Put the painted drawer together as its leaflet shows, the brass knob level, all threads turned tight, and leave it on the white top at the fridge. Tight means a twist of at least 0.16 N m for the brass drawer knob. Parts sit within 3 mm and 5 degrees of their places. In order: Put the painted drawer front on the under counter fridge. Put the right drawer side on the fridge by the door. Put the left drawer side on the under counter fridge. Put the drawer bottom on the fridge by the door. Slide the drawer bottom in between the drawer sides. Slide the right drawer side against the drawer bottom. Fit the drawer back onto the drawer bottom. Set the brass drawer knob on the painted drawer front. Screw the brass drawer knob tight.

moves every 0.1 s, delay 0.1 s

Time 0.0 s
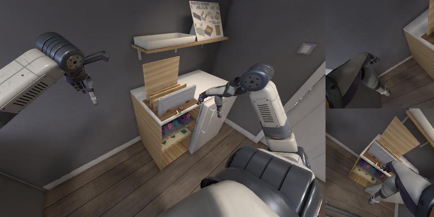C541 R555583351500600500442500582096t515488623i521606624m504606625r487607622l472604602e610596295 L424565351500600500558500418096t515512623i521394624m504394625r487393622l472396602e396547265 E465541

hold
E509500
E532501
E566503
E600505
E627506
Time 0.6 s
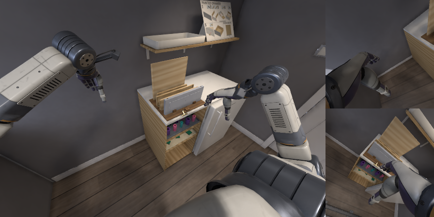C541 R573583342500600500455500589096t515488623i521606624m504606625r487607622l472604602e619595278 L443565361500600500544500410096t515512623i521394624m504394625r487393622l472396602e403547281 E474541

E640506
E640506
E625505
E596504
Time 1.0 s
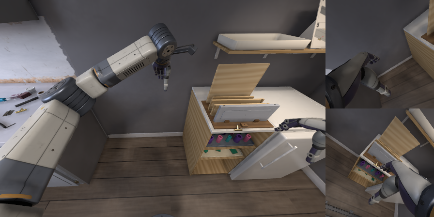C543 R622583285500600500511500599096t515488623i521606624m504606625r487607622l472604602e626595206 L524564371500600500489500401096t515512623i521394624m504394625r487393622l472396602e446547326 E506542

E559502
hold
hold
hold
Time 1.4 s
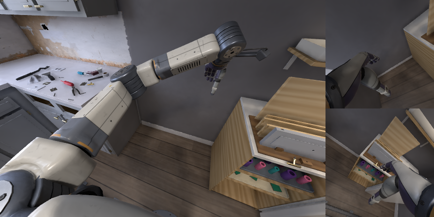C543 R632583251500600500536500593096t515488623i521606624m504606625r487607622l472604602e616595174 L560564360500600500463500407096t515512623i521394624m504394625r487393622l472396602e473547337 E521543

hold
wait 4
L499502501499500499500
L497504502497500498500
L494507504495499496500e493514503
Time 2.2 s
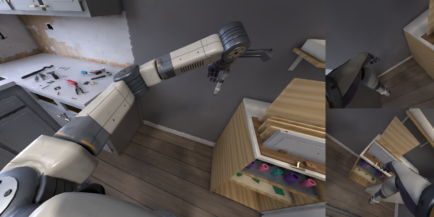C543 R633583250500600500537500593096t515488623i521606624m504606625r487607622l472604602e616595173 L560565360501600499463499407096t515512623i521394624m504394625r487393622l472396602e473548337 E522543

L492508505494499495500e491517503
L490511507493498494500e487521503
L488512508492498493500e486526502
L485513511491497492500e483527502
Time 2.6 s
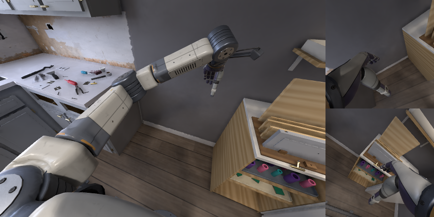C543 R632582250500600500537500593096t515488623i521606624m504606625r487607622l472604602e616594173 L557568362508599490464494407096t515512623i521394624m504394625r487393622l472396602e468555338 E522543

L480515513490496491500e479529501
L475519515490495490500e476536499
L471519517490494489500e474538496
L465522520489492489500e471539494
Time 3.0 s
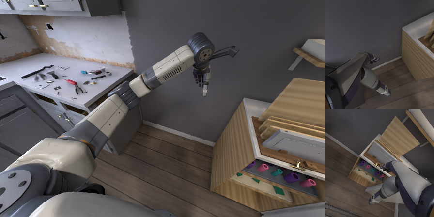C543 R633582250500600500537500593096t515488623i521606624m504606625r487607622l472604602e616595173 L549575367522595478469486406096t515512623i521394624m504394625r487393622l472396602e459570338 E522543

L460523521490491489500e468539491
L453526523490490489500e465540487
L446527523491488489500e462540483
L440528523492486490500e459537480
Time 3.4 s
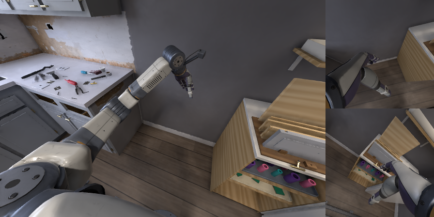C543 R633583250500600500537500593096t515488623i521606624m504606625r487607622l472604602e615595173 L533584376541586469478476405096t515512623i521394624m504394625r487393622l472396602e445586333 E522543

L433528522494485491500e457535476
L426528520495484493500e455532472
L420527517497483494500e454528468
L416524513498482496500e453523466
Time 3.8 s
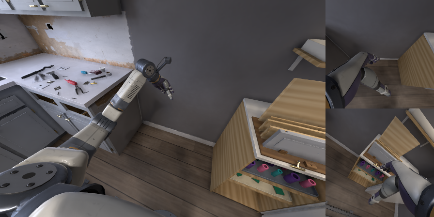C543 R633583250500600500537500593096t515488623i521606624m504606625r487607622l472604602e615595173 L505595384557577473496470405096t515512623i521394624m504394625r487393622l472396602e426599322 E522543

L413520509500482498500e453517464
L410515505501483500500e453511463
L411509500503484502500e454505462
L414503495504485505500e456499463
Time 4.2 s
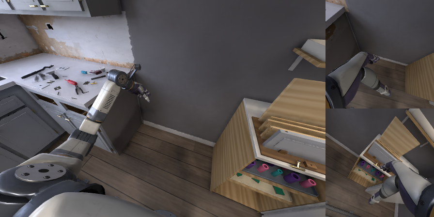C543 R633583250500600500537500593096t515488623i521606624m504606625r487607622l472604602e616595173 L469603388564576488518470406096t515512623i521394624m504394625r487393622l472396602e407604306 E522543

L417499490505487508500e458495463
L425497485506492512500e463492465
L433500480505497516500e469492467
L440502476503501520500e473491468
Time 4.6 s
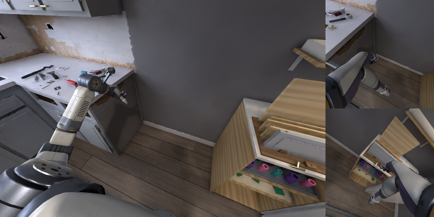C543 R633583250500600500537500593096t515488623i521606624m504606625r487607622l472604602e616595173 L436603384555583505536481409096t515512623i521394624m504394625r487393622l472396602e392602291 E522543

L445503474501504521500e477491471
L448501473499505523500
L452499473498505522500
L456495474498506522500e482486476
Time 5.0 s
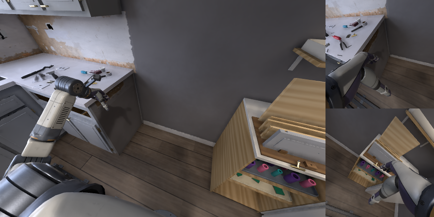C543 R633582250500600500537500593096t515488623i521606624m504606625r487607622l472604602e616595173 L412603374528596504535494407096t515512623i521394624m504394625r487393622l472396602e383598280 E522543

L460493476498506521500e484485478
L464490478497506521500e485483481
L468489480496505519500e487484485
L472488483496505518500e488484487
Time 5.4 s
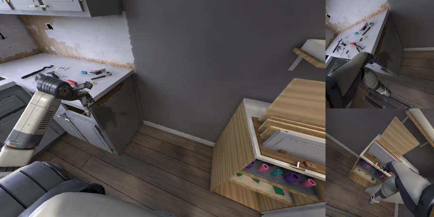C543 R633583250500600500537500593096t515488623i521606624m504606625r487607622l472604602e615595173 L395601364499600500528500404096t515512623i521394624m504394625r487393622l472396602e377592272 E522543

L476488485496505517500e490486490
L479488487496504515500e490485490
L482489489497504513500e492487492
L485490491497503511500e494489493
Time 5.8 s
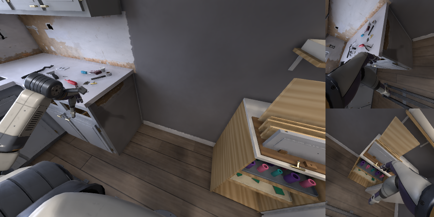C543 R633583250500600500537500593096t515488623i521606624m504606625r487607622l472604602e616595173 L384595358477597496522501402096t515512623i521394624m504394625r487393622l472396602e373586268 E522543

L488492493497503509500e495490495
L491493495498502507500
L494496497499501505500
L497497498499501503500
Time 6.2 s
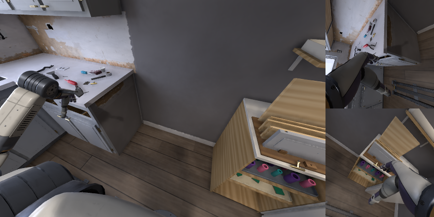C543 R633583250500600500537500593096t515488623i521606624m504606625r487607622l472604602e616595173 L379592355465593494518500402096t515512623i521394624m504394625r487393622l472396602e372584266 E522543

hold
hold
L500500500
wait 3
R499500502
R497501506501500501500
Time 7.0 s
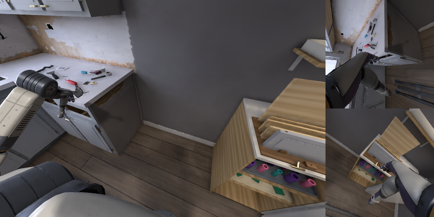C543 R632583250500600500537500593096t515488623i521606624m504606625r487607622l472604602e616595173 L379591354463593493518500402096t515512623i521394624m504394625r487393622l472396602e372583266 E522543

R495501511502499502500e502503507
R493502515503499503500e503506512
R491502519503498504500e505505514
R489502523504498505500e505505516
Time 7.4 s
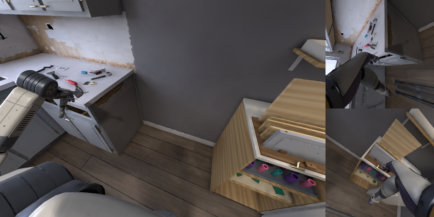C543 R630583256496600503536499593096t515488623i521606624m504606625r487607622l472604602e617596177 L379591354463593493518500402096t515512623i521394624m504394625r487393622l472396602e372583266 E522543

R486501527505498506500e506505519
R483501530505498507500e507506521
R480500533505497507500e508505524
R477498535505496507500e508503526
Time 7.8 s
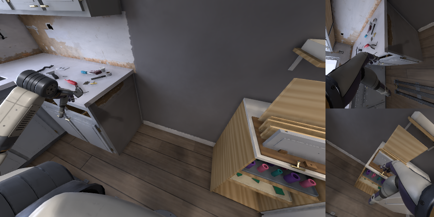C543 R622583269487599509533496594096t515488623i521606624m504606625r487607622l472604602e620598186 L379591354463593493518500402096t515512623i521394624m504394625r487393622l472396602e372583266 E522543

R475497536505496507500e508502528
R472496537504496507500e509501530
R469494537504496507500e509499532
R466493536504495507500e509497531
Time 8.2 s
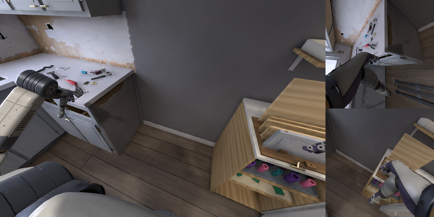C543 R611582283477596513528493596096t515488623i521606624m504606625r487607622l472604602e624597198 L379591354463593493518500402096t515512623i521394624m504394625r487393622l472396602e372583266 E522543

R464493534503495507500e509495532
R463492532502495506500e509492532
R463492529502495505500e508489531
R463493526501496505500e508487529
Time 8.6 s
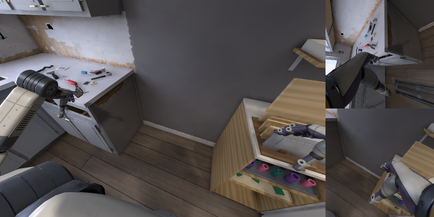C543 R596579297468594514521493597096t515488623i521606624m504606625r487607622l472604602e628594211 L379592354463593493518500402096t515512623i521394624m504394625r487393622l472396602e372583266 E522543

R464494524501496504500e508486528
R465494521500496504500e507483527
R466496518499497503500e507482524
R469497515499498502500e506481522
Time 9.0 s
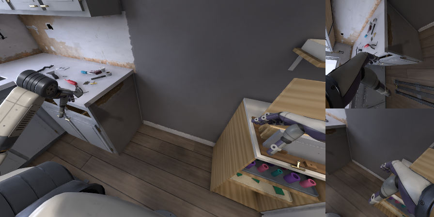C543 R581577305463592511517494598096t515488623i521606624m504606625r487607622l472604602e631587222 L379591354463593493518500402096t515512623i521394624m504394625r487393622l472396602e372583266 E522543

R473498512499498501500e505481519
R476499510499498501500e504482517
R479501508498499501500e504481514
R482502507498500500500e504482513
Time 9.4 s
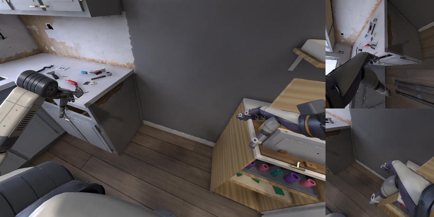C543 R571577310462592508514497599096t515488623i521606624m504606625r487607622l472604602e633579230 L379592354463593493518500402096t515512623i521394624m504394625r487393622l472396602e372583266 E522543

R486502505e503482509
R488502504499500500500e503485507
R491502503498500500500e502487507
R493502502e501490506
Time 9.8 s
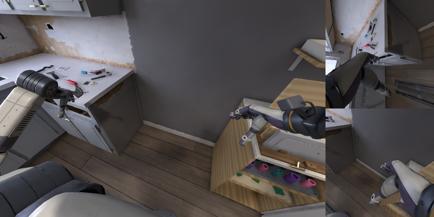C543 R566577311463593506515499599096t515488623i521606624m504606625r487607622l472604602e634572234 L379591354463593493518500402096t515512623i521394624m504394625r487393622l472396602e372583266 E522543

R495501502e501493503
R497501501e500495501
hold
hold
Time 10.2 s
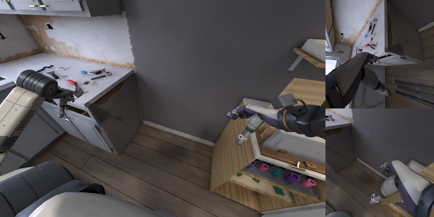C543 R564578312463593506515500599096t515488623i521606624m504606625r487607622l472604602e634571234 L379592354463593493518500402096t515512623i521394624m504394625r487393622l472396602e372583266 E522543

hold
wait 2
B500497499
B500492497
B500487495
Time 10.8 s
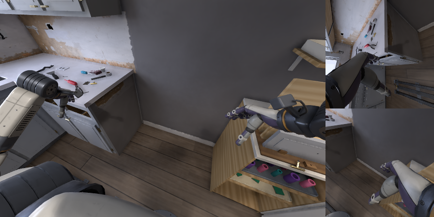C543 R565578312463593506515500599096t515488623i521606624m504606625r487607622l472604602e636571234 L379592354464593493518500402096t515512623i521394624m504394625r487393622l472396602e373584266 E522543

B500482494
B500477492
B500472491
B501467489
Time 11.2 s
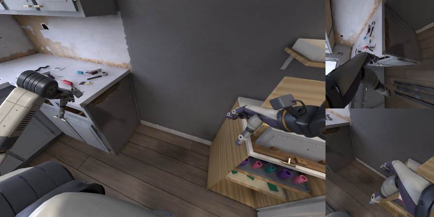C543 R564578312463593506515500599096t515488623i521606624m504606625r487607622l472604602e636571233 L379592354464593493518500402096t515512623i521394624m504394625r487393622l472396602e374583266 E522543

B501462487
B501458485
B502454484
B503450483
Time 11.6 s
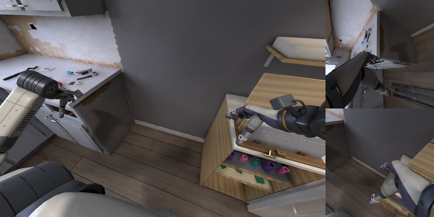C543 R564578312463593506515500599096t515488623i521606624m504606625r487607622l472604602e637571233 L379592354463593493518500402096t515512623i521394624m504394625r487393622l472396602e374583266 E522543

B504445482
B505442481
B505440480
B506436478
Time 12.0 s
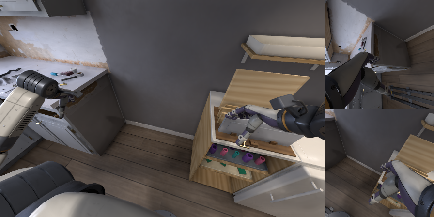C543 R564578312463593506515500599096t515488623i521606624m504606625r487607622l472604602e638571232 L379592354463593493518500402096t515512623i521394624m504394625r487393622l472396602e375583266 E522543

B508433477
B510431477
B512429476
B513427475
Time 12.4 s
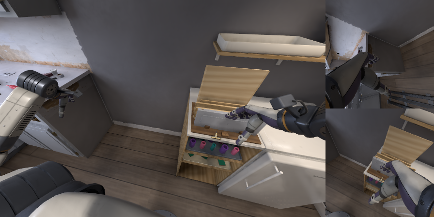C543 R564578312463593506515500599096t515488623i521606624m504606625r487607622l472604602e638571232 L379592354463593493518500402096t515512623i521394624m504394625r487393622l472396602e376583267 E522543

B514425474
B515426475
B517424474
B519424474
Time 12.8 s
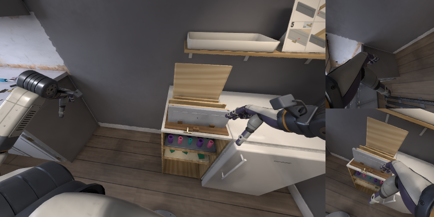C543 R564578312463593506515500599096t515488623i521606624m504606625r487607622l472604602e639571232 L379592354463593493518500402096t515512623i521394624m504394625r487393622l472396602e376583267 E522543

B521424474
B522426475
B523427475
B523429475
